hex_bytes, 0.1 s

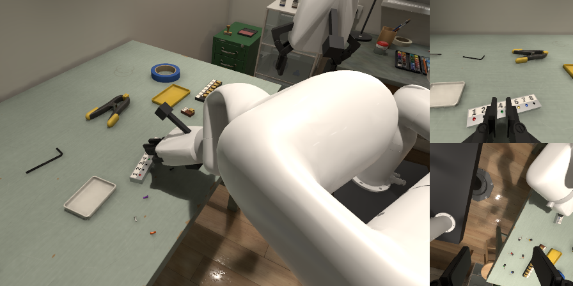R 203 254 520, -7 100 -6, -100 -6 5, 89. L -111 467 493, -80 45 40, 45 0 89, 13. Camera 1362, 5 67 74, 100 -7 0

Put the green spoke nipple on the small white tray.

8008008008008008000007D980083980687E810D93
